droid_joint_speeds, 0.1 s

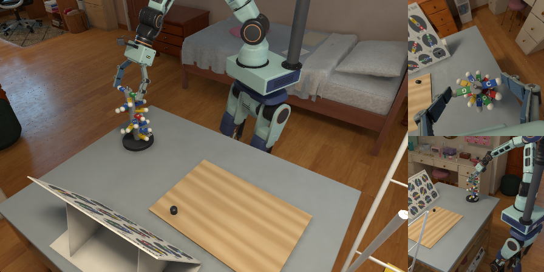R joints 54 34 58 112 131 -22 18, 617 -28 1083, 54 13 -83, 24 -97 1, 127. Torso joints 433. Base. Camera 892 942 1641, -42 -66 -63, -84 55 -2

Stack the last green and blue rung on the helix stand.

[0.00, 0.00, 0.00, 0.00, 0.00, 0.00, 0.00, 0.19, 0.000, 0.000, 0.000, 0.00]
